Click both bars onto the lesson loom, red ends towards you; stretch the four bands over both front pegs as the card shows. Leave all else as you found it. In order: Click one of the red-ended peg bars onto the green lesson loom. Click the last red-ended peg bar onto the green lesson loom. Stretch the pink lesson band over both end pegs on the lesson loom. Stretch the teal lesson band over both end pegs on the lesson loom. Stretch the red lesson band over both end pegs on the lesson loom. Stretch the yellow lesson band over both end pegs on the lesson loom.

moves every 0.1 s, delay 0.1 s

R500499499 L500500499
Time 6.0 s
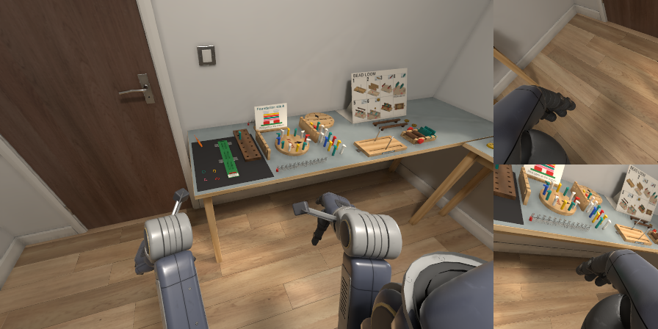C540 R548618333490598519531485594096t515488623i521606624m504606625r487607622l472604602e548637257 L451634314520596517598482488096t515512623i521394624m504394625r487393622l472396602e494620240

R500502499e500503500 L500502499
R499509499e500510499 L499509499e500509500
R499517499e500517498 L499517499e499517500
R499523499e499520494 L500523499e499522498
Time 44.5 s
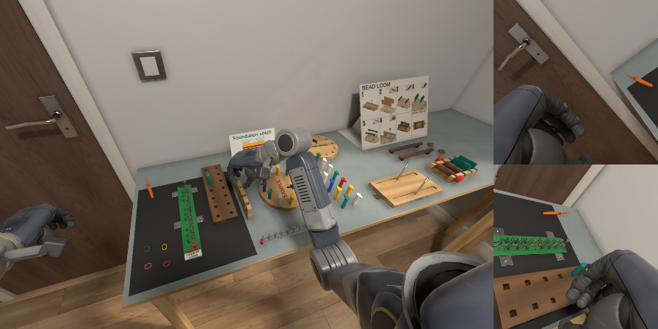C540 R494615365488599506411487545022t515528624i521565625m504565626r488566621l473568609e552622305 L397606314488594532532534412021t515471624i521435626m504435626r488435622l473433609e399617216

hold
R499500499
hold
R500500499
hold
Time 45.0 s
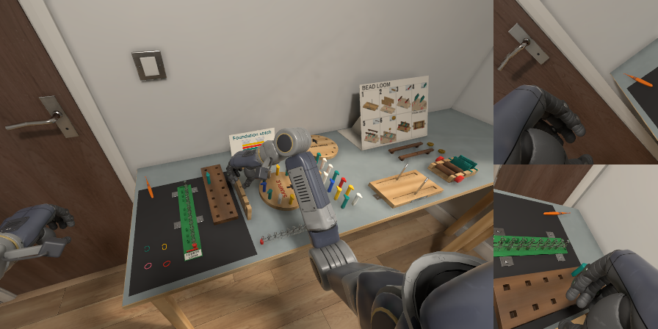C540 R494615365488599506411487544022t515528624i521565625m504565626r488566621l473568609e551622305 L397606314488594532532534412021t515471624i521435626m504435626r488435622l473433609e399617216

hold
B499500500
B492502500
B478506500
B464511500
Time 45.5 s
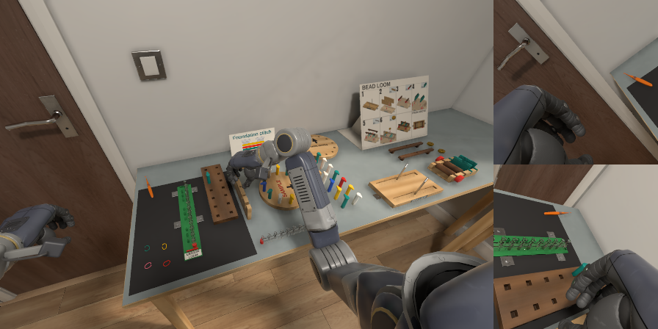C540 R494616364489599506411487544022t515528624i521565625m504565626r488566621l473568609e552622304 L397606314488594532532534411021t515471624i521435626m504435626r488435622l473433609e399617215

B453514500
B447515501
B447515501
B453514500
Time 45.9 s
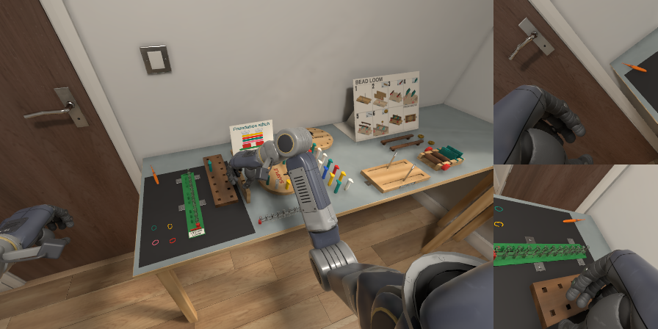C540 R494615364488599506411487544022t515528624i521565625m504565626r488566621l473568609e552622305 L397606314488594532532534412021t515471624i521435626m504435626r488435622l473433609e399617216

B464511500
B477506500
hold
hold
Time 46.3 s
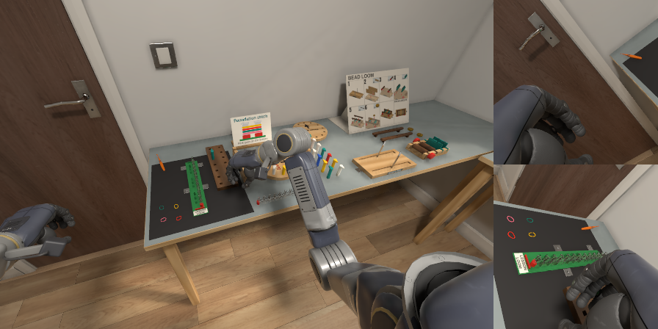C540 R494615365489599507411487544022t515528624i521565625m504565626r488566621l473568609e552622307 L397606315489594533532535412021t515471624i521435626m504435626r488435622l473433609e399617218

hold
hold
hold
hold
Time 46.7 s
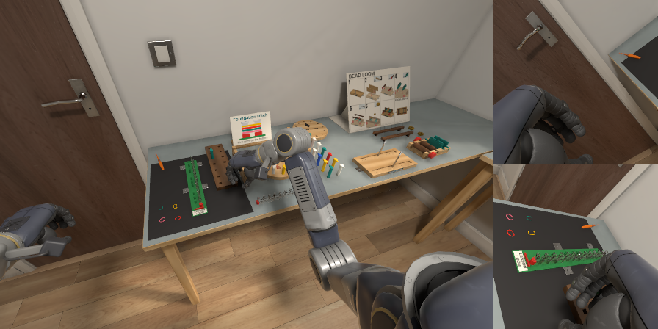C540 R494616364489599506411487544022t515528624i521565625m504565626r488566621l473568609e551621305 L397606314489594532532534411021t515471624i521435626m504435626r488435622l473433609e399617215

hold
hold
hold
hold
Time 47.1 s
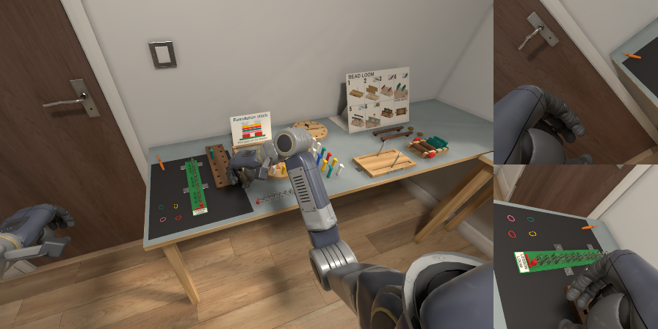C540 R494616365488599506411487544022t515528624i521565625m504565626r488566621l473568609e551622305 L397606314488594532532534412021t515471624i521435626m504435626r488435622l473433609e399617216

R514500501501506501500
R527501504501513502500
R534502506501517502500
R536502507502518502500
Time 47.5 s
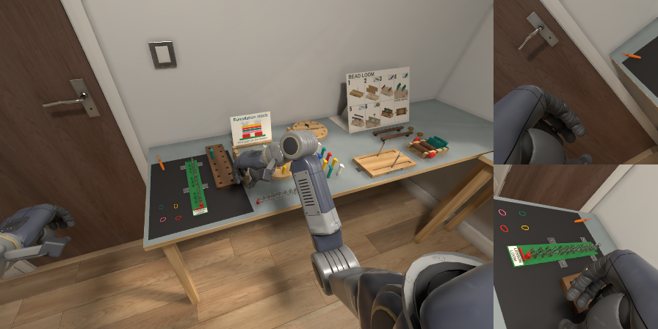C540 R499616366488599508416485552022t515528624i521565625m504565626r488566621l473568609e553624303 L397606314488594532532534412021t515471624i521435626m504435626r488435622l473433609e399617216

R537502507502518502500
R537502507502518502500
R537501507502519502500
R536501506503518502500
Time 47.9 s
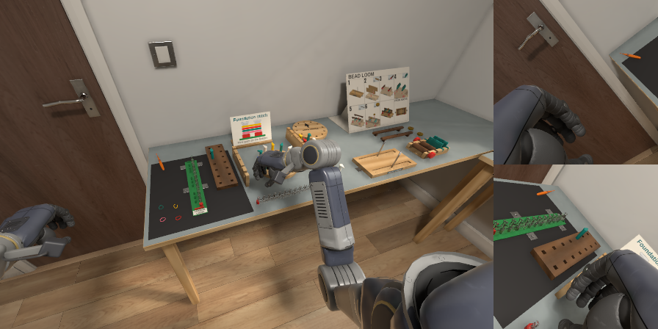C540 R515617370487598514434481573022t515528624i521565625m504565626r488566621l473568609e556628296 L397606314488594532532534412021t515471624i521435626m504435626r488435622l473433609e399617216

R537502506503518501500
R536503507502518501500
R534506507502517501500
R529511505503515501500
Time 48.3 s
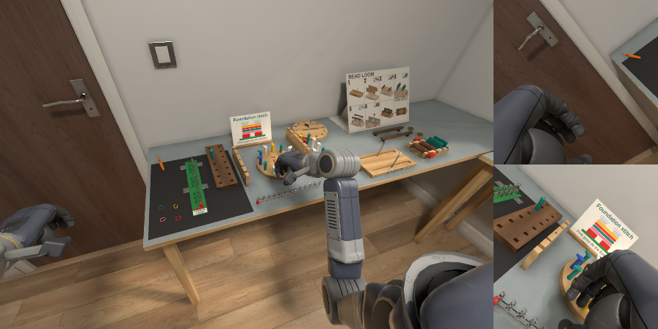C540 R531618374490597521457477587022t515528624i521565625m504565626r488566621l473568609e556630290 L397606315488594532532534412021t515471624i521435626m504435626r488435622l473433609e399617216

R518514503502509500500
R507515501
R501510499500501500500
hold
